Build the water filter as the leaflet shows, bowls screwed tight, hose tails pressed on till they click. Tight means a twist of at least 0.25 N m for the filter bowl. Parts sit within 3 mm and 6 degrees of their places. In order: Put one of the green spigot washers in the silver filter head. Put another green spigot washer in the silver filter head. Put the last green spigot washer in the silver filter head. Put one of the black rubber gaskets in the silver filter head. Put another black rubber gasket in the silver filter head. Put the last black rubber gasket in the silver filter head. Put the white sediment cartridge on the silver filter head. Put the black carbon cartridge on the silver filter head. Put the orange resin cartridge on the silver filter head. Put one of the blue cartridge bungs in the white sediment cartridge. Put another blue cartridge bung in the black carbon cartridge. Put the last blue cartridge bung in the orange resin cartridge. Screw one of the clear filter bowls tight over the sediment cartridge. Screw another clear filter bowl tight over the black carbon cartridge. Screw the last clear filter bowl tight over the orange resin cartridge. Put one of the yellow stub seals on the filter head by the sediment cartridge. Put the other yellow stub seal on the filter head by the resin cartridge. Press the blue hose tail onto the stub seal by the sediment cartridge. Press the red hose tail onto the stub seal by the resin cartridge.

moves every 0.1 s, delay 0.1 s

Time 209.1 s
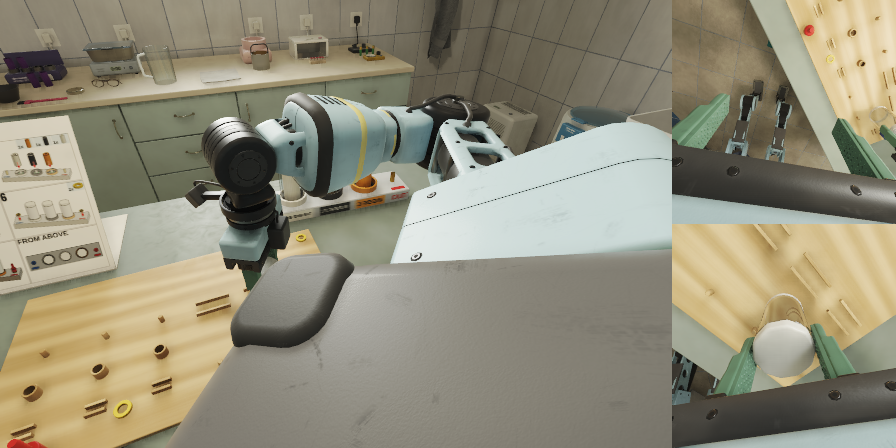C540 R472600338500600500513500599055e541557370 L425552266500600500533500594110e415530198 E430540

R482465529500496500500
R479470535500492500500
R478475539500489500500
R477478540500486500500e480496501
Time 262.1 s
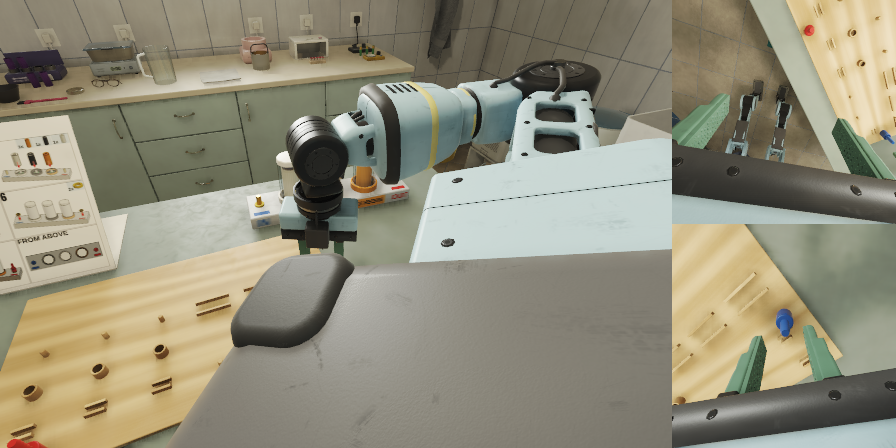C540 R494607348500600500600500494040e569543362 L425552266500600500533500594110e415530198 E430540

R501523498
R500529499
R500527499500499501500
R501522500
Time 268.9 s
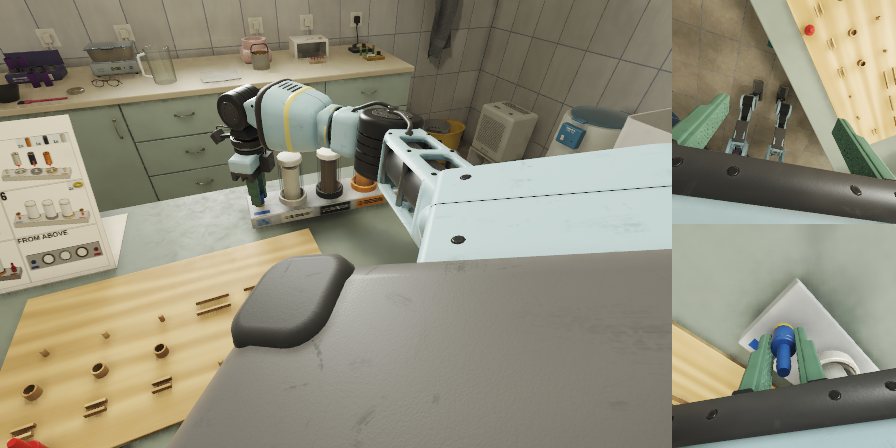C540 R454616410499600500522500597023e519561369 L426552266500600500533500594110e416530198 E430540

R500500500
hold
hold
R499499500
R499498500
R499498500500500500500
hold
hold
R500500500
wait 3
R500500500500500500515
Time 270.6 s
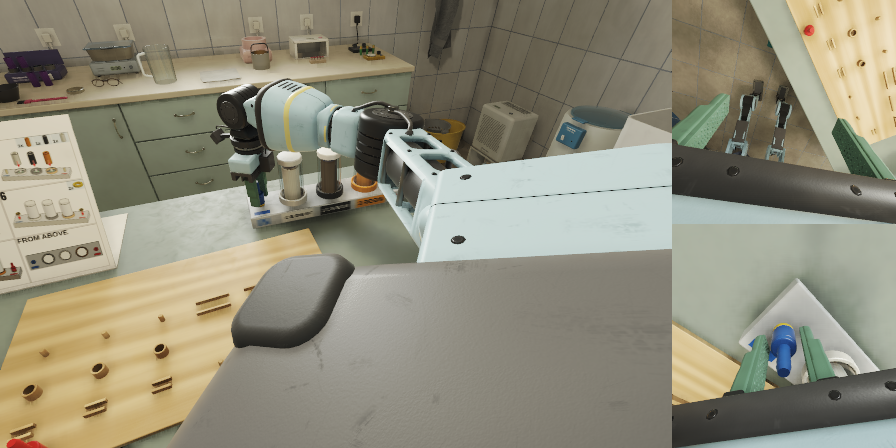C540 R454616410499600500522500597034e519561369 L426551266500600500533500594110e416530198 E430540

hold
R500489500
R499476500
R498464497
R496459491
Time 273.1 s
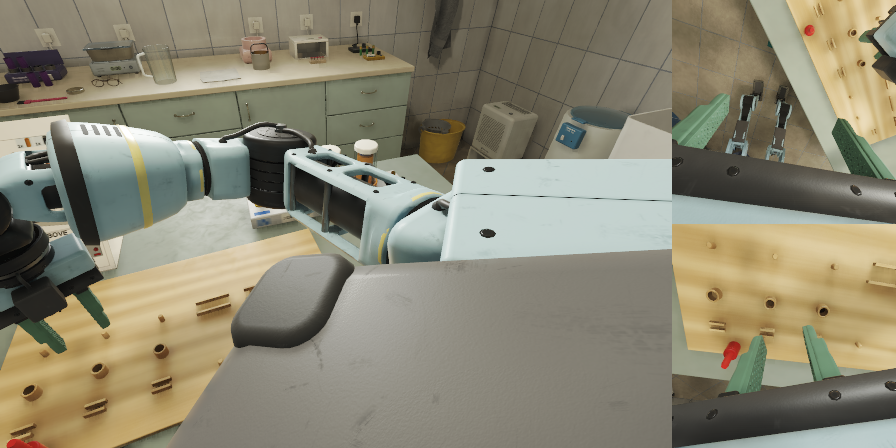C540 R416600306501600500574500567040e476561347 L426552266500600500533500594110e416530198 E430540

R482507452500506501500
R484508457500505500500
R489511470500503500500
R494511484
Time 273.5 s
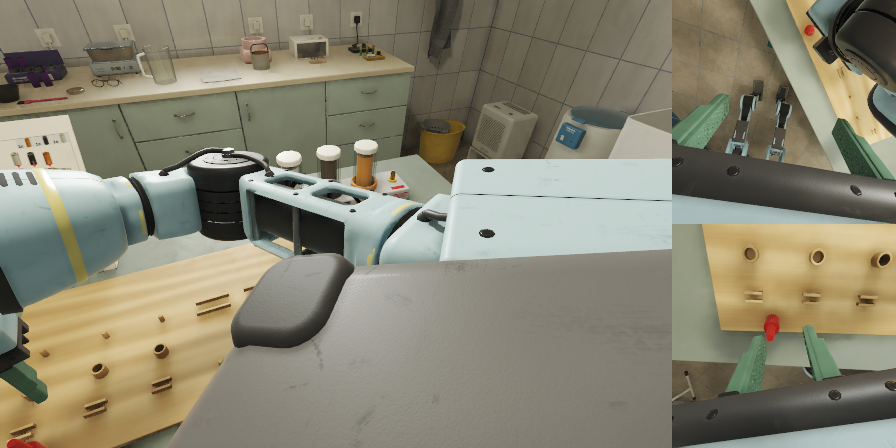C540 R409604286501600500580499560040e465563335 L425552266500600500533500594110e416530198 E430540

R498507494
hold
hold
hold
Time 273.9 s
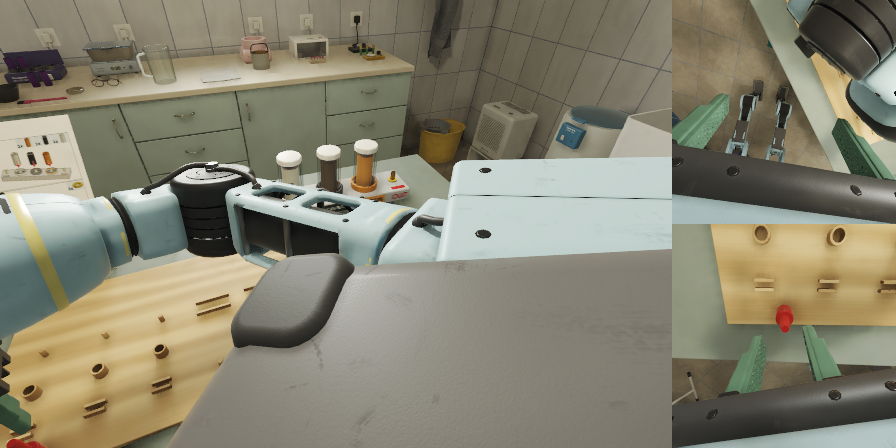C540 R408606283500600500580500560040e465564333 L426552266500600500533500594110e416530198 E430540

R500507501
R500515501
R501524501
R501529501
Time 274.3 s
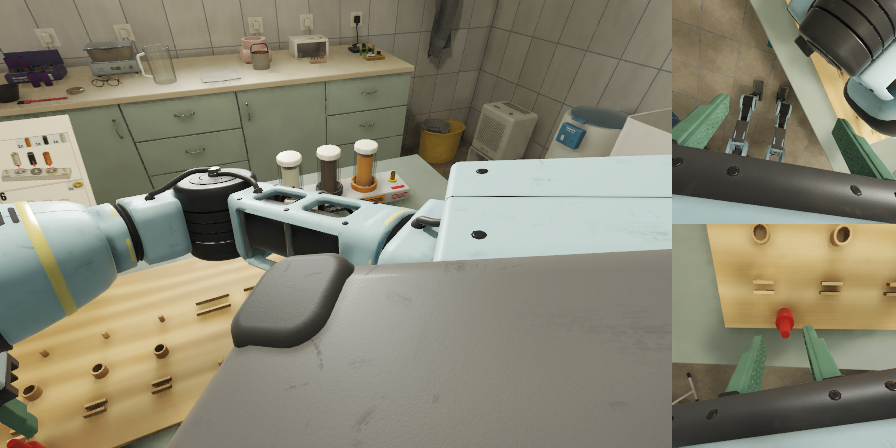C540 R408612283500600500580500560040e466568333 L425552266500600500533500594110e416530198 E430540

R500528501
R500523500
R500516499e501504500
R500511499
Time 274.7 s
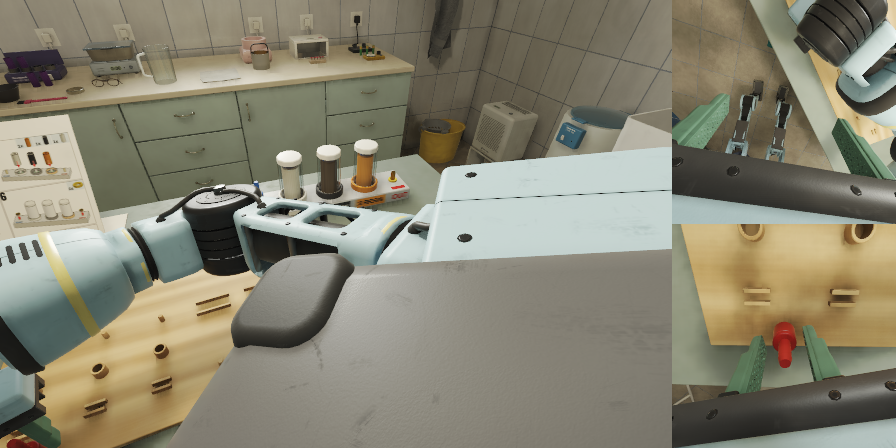C540 R408623283500600500580500560040e467572333 L426552266500600500533500594110e416530198 E430540

R500505500
hold
hold
R500500500500499500472
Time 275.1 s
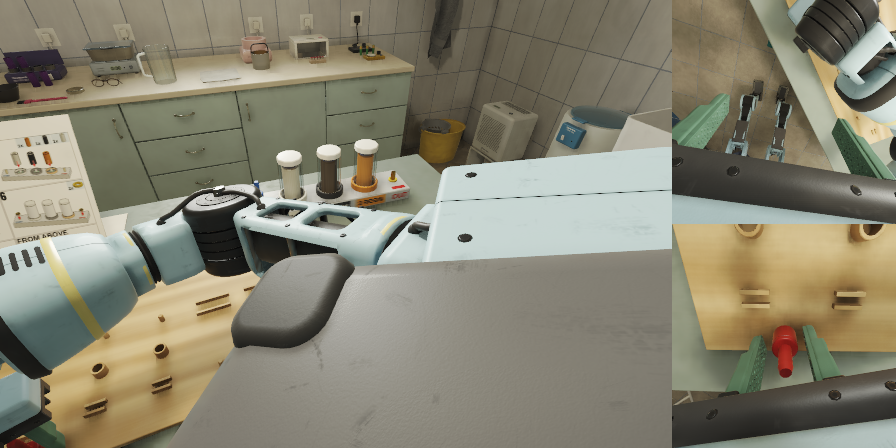C540 R408624283500600500580500560040e467572333 L426551266500600500533500594110e416530198 E430540

hold
R500500500500500500500
hold
hold
hold
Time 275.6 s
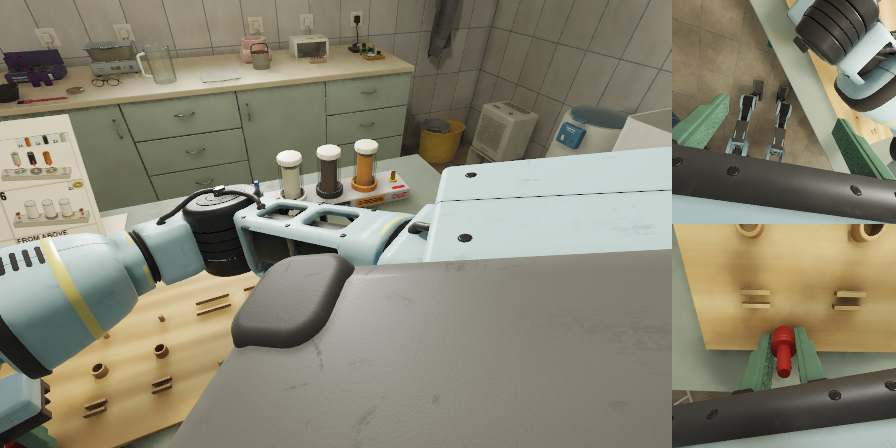C540 R408624283500600500580500561023e467572333 L426551266500600500533500594110e416530198 E430540

R500490500
R502479502
R510471512500501500500
R519470523500502500500
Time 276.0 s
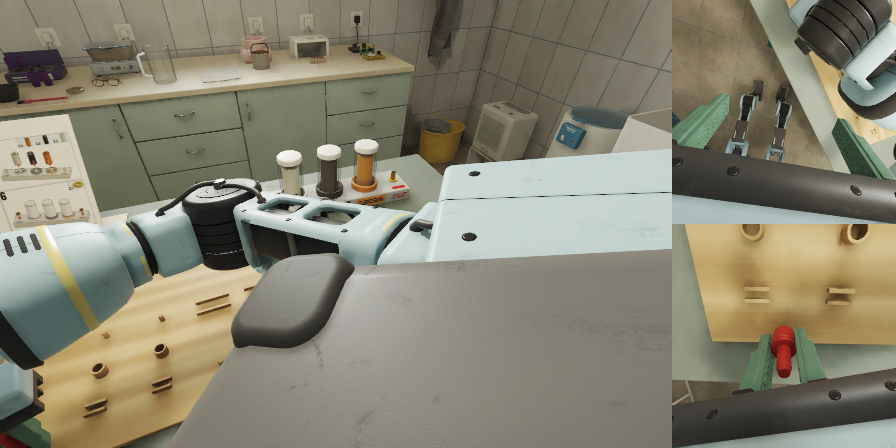C540 R410616286500600500580500560023e468569336 L426551266500600500533500594110e416530198 E430540

R526472532500504500500
R530477536500506499500
R531481538500508499500e532489533
R532483539500510499500
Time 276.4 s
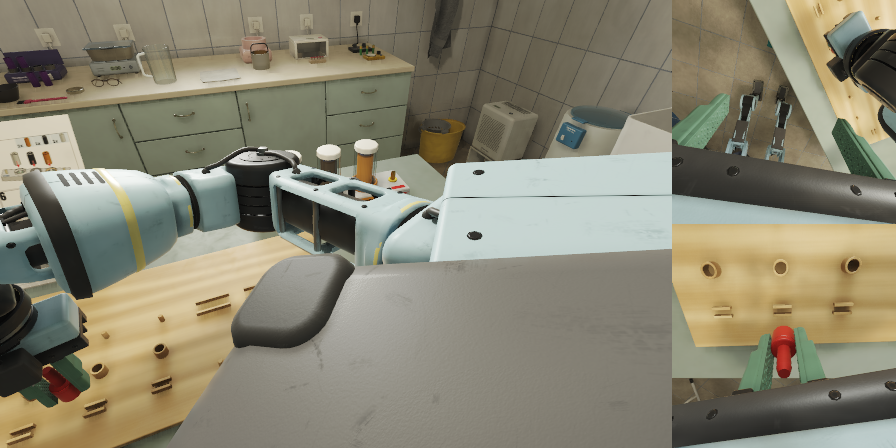C540 R422605301499600500585501553023e480565350 L426551266500600500533500594110e416530198 E430540

R533484540500510499500
R534485540500510500500
R534487540500511500500
R534487540500511499500
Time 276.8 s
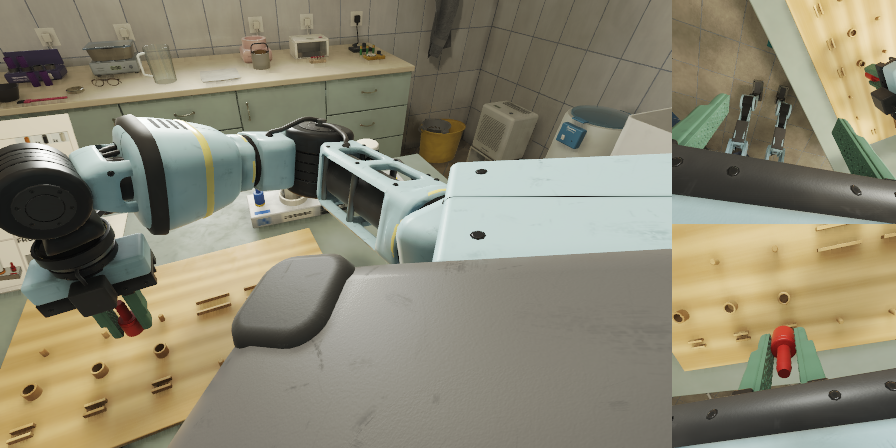C540 R437598319499600500592501539023e498561362 L426551266500600500533500594110e416530198 E430540

R533487539500511499500
R533488540500511499500e547487515
R534489540500511499500
R534489540500511500500
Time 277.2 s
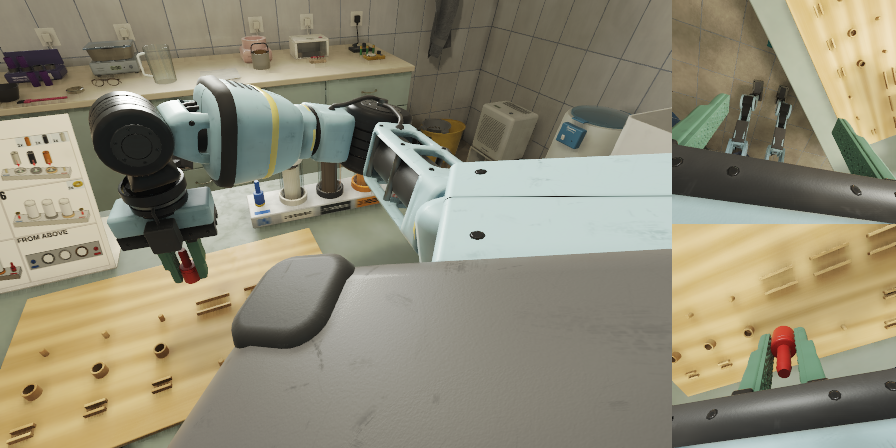C540 R452593336500600500597500522023e519556369 L426551266500600500533500594110e416530198 E430540

R534490541500510500500
R534491541500510500500
R534491540501511499500
R534491540501511499500
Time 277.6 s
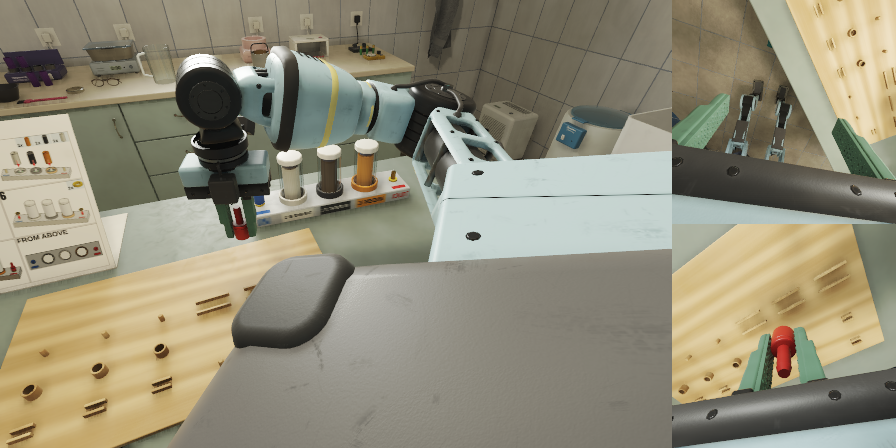C540 R467589355500600500600500506023e540552370 L426551266500600500533500594110e416530198 E430540

R534492540500511500500
R534493540500511500500
R534493541500511500500
R535493541500511500500
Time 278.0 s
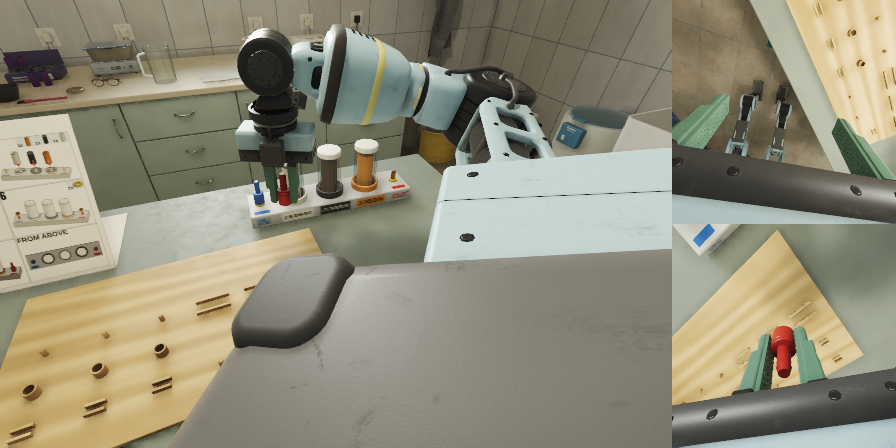C540 R481586373500600499599500489023e556547367 L426551266500600500533500594110e416530198 E430540

R535494540501511500500
R535495540501511499500
R534495540500511499500e516497493
R534496540500511500500e513499494
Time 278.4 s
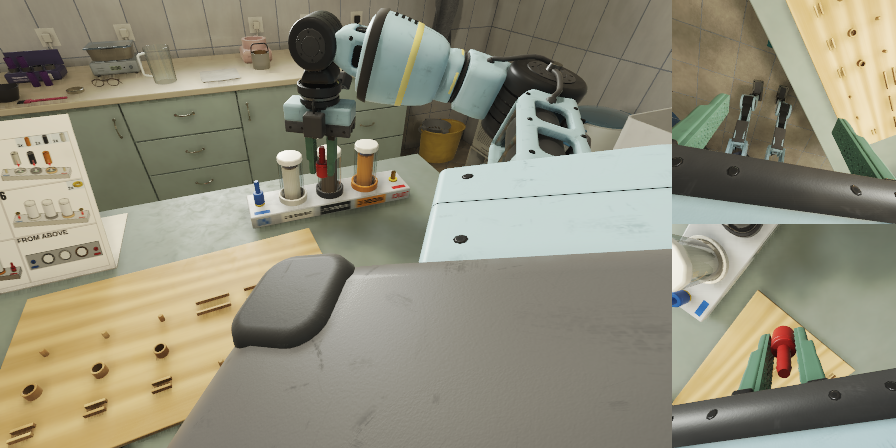C540 R496583391500600499596500472023e566544364 L426551266500600500533500594110e416530198 E430540

R535497541501511500500e511499495
R535498540501511499500
R535499540501511499500
R534501540501511500500
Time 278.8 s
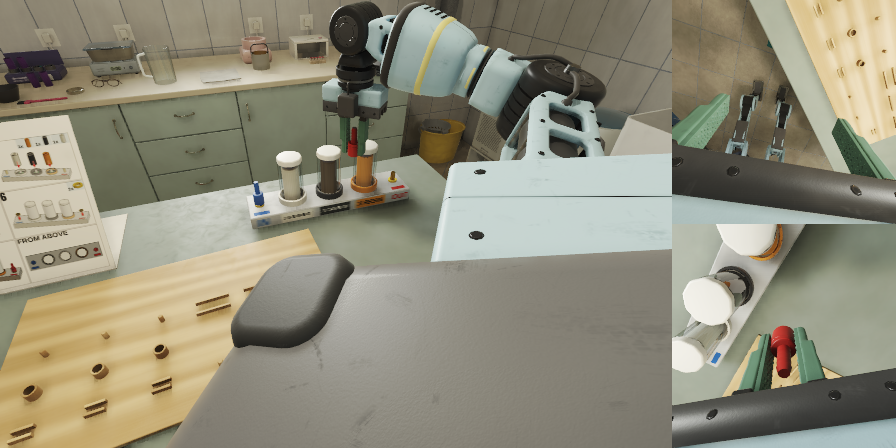C540 R511583409500600500590500457023e570544362 L425552266500600500533500594110e416530198 E430540

R534502540501511500500
R534503540500510499500
R533506540500509499500
R532512539501508500500
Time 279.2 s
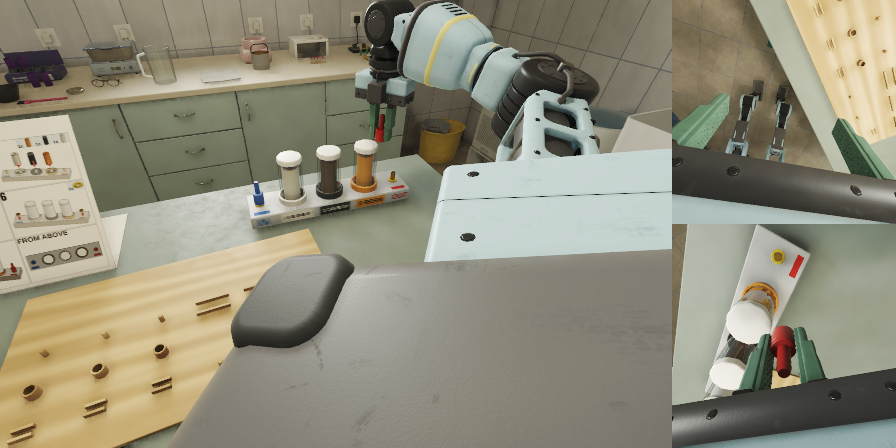C540 R527584428500600499582500443023e566544364 L425552266500600500533500594110e416530198 E430540

R529521535501505500500
R525530529501502499500
R514539518501501499500
R504543507
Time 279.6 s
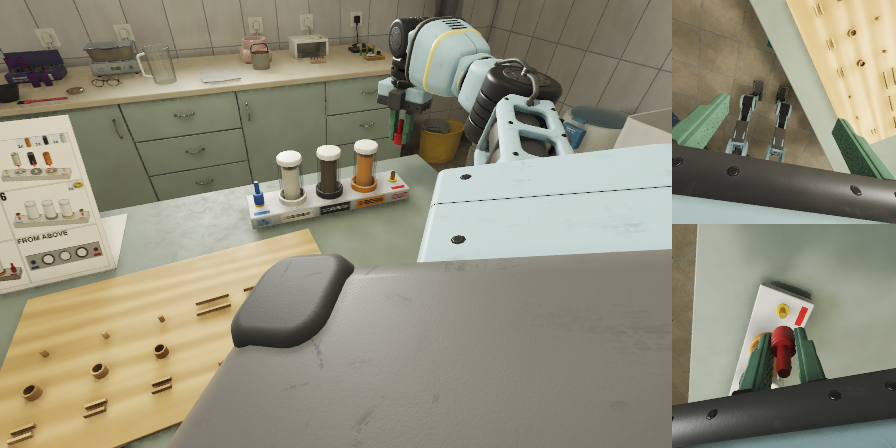C540 R537597440500600500579500438023e559547367 L425552266500600500533500594110e416530198 E430540

R500535501
R500522500
R499511500
hold
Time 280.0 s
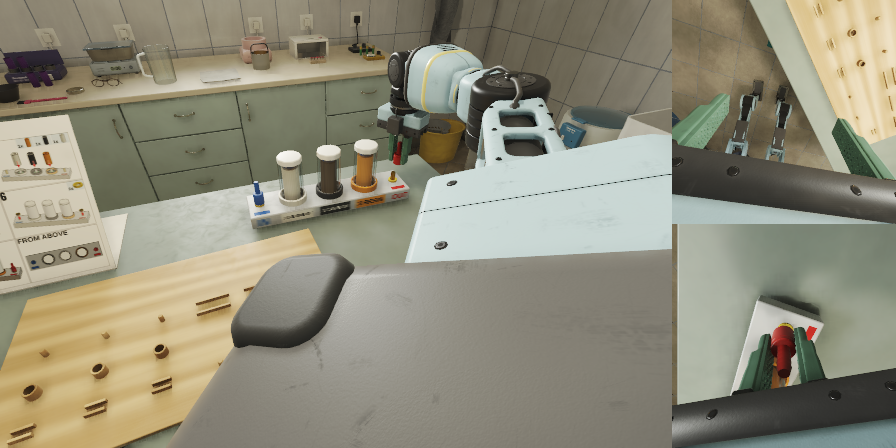C540 R537608441500600500579500438023e559548367 L425552266500600500533500594110e416530198 E430540

hold
hold
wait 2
R495503495
R492507490
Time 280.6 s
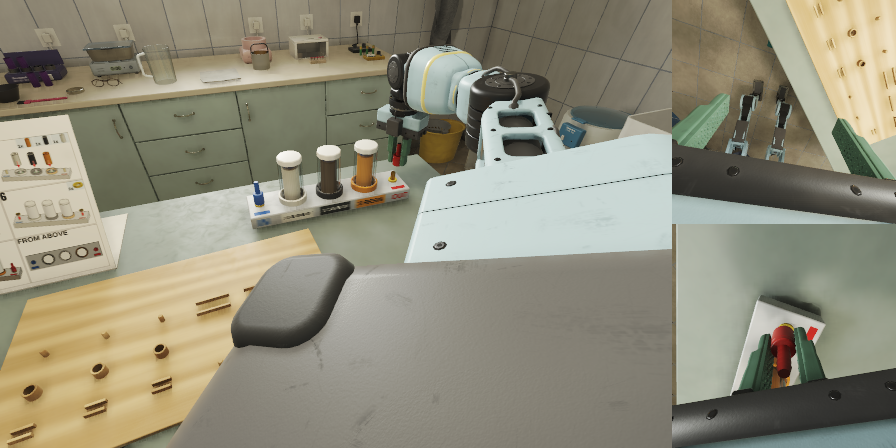C540 R536609439500600500579500439023e559548366 L425552266500600500533500594110e416530198 E430540

R494507493
R498507498
R500506500
R500505500
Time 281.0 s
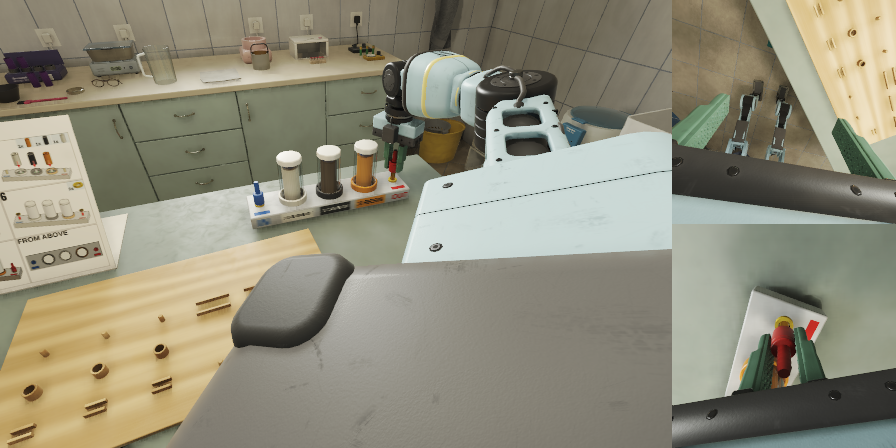C540 R534612438500600500579500438023e561547366 L425552266500600500533500594110e416530198 E430540

R500503500
hold
hold
hold
R500504500
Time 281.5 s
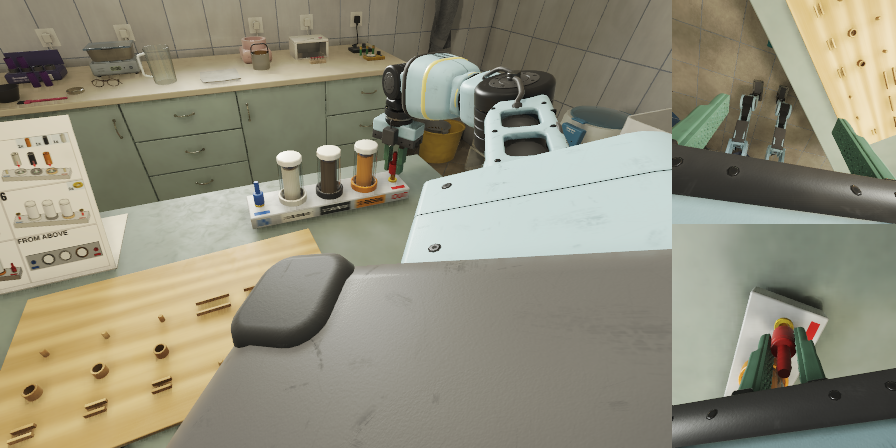C540 R534612438500600500579500438023e561547366 L425552266500600500533500594110e416530198 E430540

R500508500
R500509500501499500500
R500508500
R500507500500500500500
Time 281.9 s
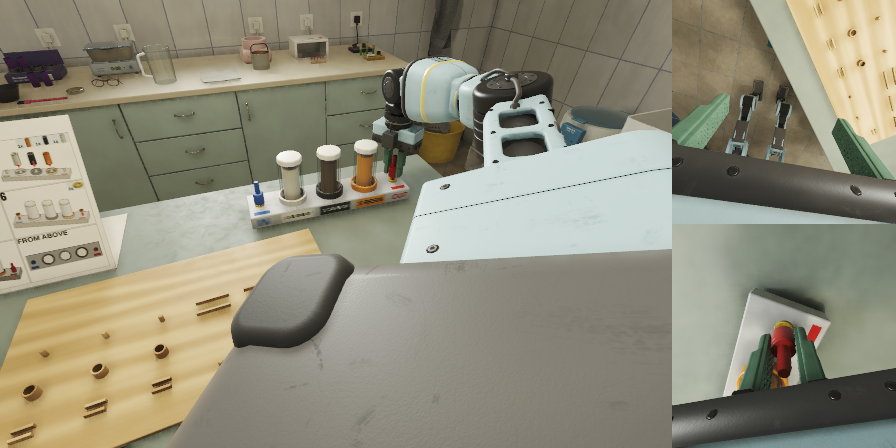C540 R534616437500600501579500439023e561548366 L425552266500600500533500594110e416530198 E430540

R500506500
R500505500
R500505500
R500505501
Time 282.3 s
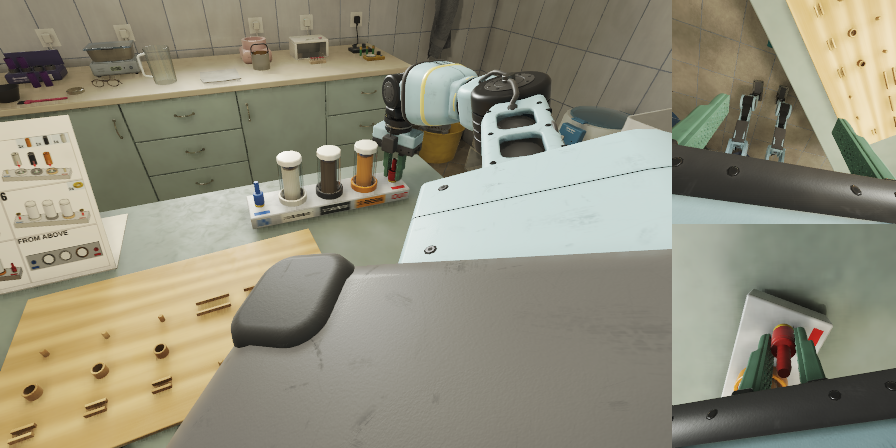C540 R534617438499600500579501439023e560548367 L425552266500600500533500594110e416530198 E430540

hold
hold
R500503501
R500501500
R500500500
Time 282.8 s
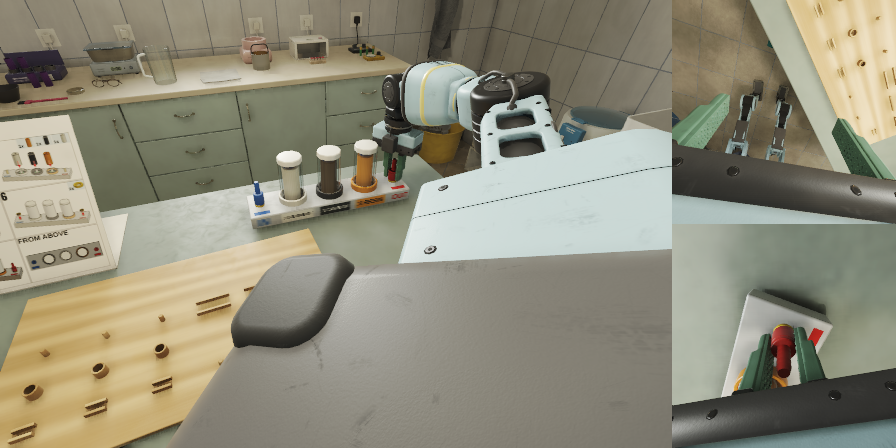C540 R534617438499600500579501439023e560548366 L425552266500600500533500594110e416530198 E430540

R500499500
hold
hold
R500499501500500499515
R500499501500500499511
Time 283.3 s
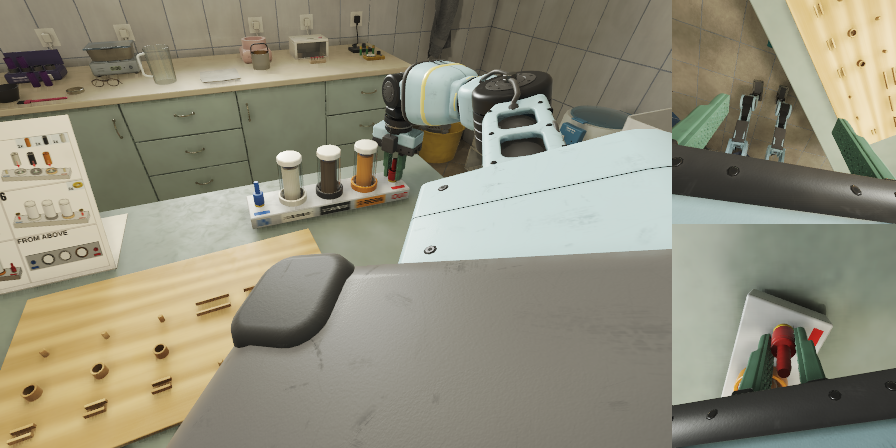C540 R534617438500600500579500439031e560548366 L425552266500600500533500594110e416530198 E430540

hold
hold
hold
hold
R500490499
